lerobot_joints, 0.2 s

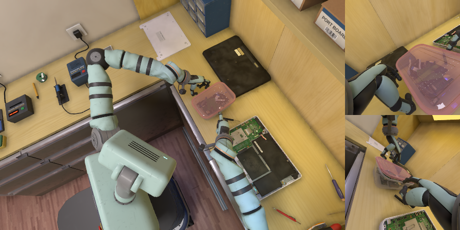R joints 99 38 -63 107 68 -65 68, 563 111 49, 7 27 -96, 65 72 25, 0, tips 27 65 79, 33 101 95, 5 34 53. L joints -14 118 32 117 94 -39 72, 573 309 53, 1 -29 -96, -100 -8 1, 24, tips 15 -14 91, 13 -66 93, 5 -36 62. Torso joints 44. Camera 388 -146 969, 2 41 -91, 89 -41 -17
{"right_j1.pos": 99.2, "right_j2.pos": 38.4, "right_j3.pos": -63.3, "right_j4.pos": 107.3, "right_j5.pos": 68.2, "right_j6.pos": -65.3, "right_j7.pos": 67.7, "right_grip.pos": 0, "right_thumb_x.pos": 27.2, "right_thumb_y.pos": 65.5, "right_thumb_z.pos": 79.2, "right_index_x.pos": 32.6, "right_index_y.pos": 100.6, "right_index_z.pos": 94.6, "right_middle_x.pos": 4.5, "right_middle_y.pos": 33.6, "right_middle_z.pos": 53.5, "left_j1.pos": -14.3, "left_j2.pos": 117.7, "left_j3.pos": 31.9, "left_j4.pos": 116.8, "left_j5.pos": 93.7, "left_j6.pos": -39.5, "left_j7.pos": 72.1, "left_grip.pos": 30, "left_thumb_x.pos": 15.4, "left_thumb_y.pos": -14.2, "left_thumb_z.pos": 91.2, "left_index_x.pos": 12.9, "left_index_y.pos": -66.0, "left_index_z.pos": 93.1, "left_middle_x.pos": 5.4, "left_middle_y.pos": -36.5, "left_middle_z.pos": 62.1, "t1.pos": 44.2}

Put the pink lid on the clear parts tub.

{"right_j1.pos": 98.9, "right_j2.pos": 39.6, "right_j3.pos": -63.3, "right_j4.pos": 108.0, "right_j5.pos": 69.2, "right_j6.pos": -64.7, "right_j7.pos": 66.1, "right_grip.pos": 0, "right_thumb_x.pos": 27.8, "right_thumb_y.pos": 65.7, "right_thumb_z.pos": 78.8, "right_index_x.pos": 39.2, "right_index_y.pos": 104.0, "right_index_z.pos": 92.2, "right_middle_x.pos": 4.5, "right_middle_y.pos": 33.6, "right_middle_z.pos": 53.4, "left_j1.pos": -14.2, "left_j2.pos": 117.9, "left_j3.pos": 31.9, "left_j4.pos": 116.7, "left_j5.pos": 93.9, "left_j6.pos": -39.7, "left_j7.pos": 72.4, "left_grip.pos": 29, "left_thumb_x.pos": 18.5, "left_thumb_y.pos": -15.2, "left_thumb_z.pos": 90.7, "left_index_x.pos": 13.4, "left_index_y.pos": -63.9, "left_index_z.pos": 91.5, "left_middle_x.pos": 5.4, "left_middle_y.pos": -36.8, "left_middle_z.pos": 61.6, "t1.pos": 44.2}
